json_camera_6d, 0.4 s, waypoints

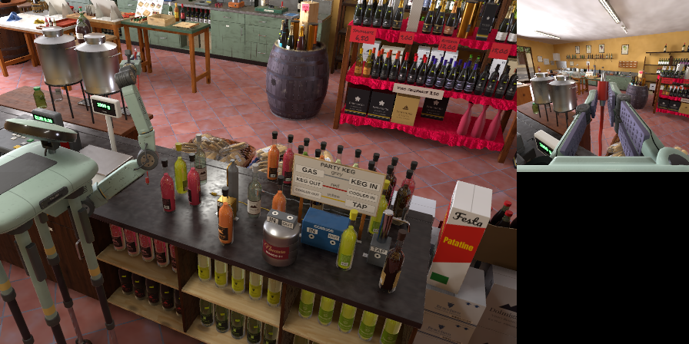R -587 -548 1943, -6 -60 80, 100 -2 6, 16. Base. Camera 1306, 3 -84 -54
{"arm": {"position": [-0.587, -0.548, 1.943], "rotation": [0.020, -0.803, -0.596, 0.998, -0.021, 0.061], "gripper": 0.016}, "base": [0.000, 0.000, 0.000]}

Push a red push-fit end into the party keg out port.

{"arm": {"position": [-0.587, -0.548, 1.944], "rotation": [0.019, -0.804, -0.595, 0.998, -0.021, 0.061], "gripper": 0.000}, "base": [0.000, 0.000, 0.000]}
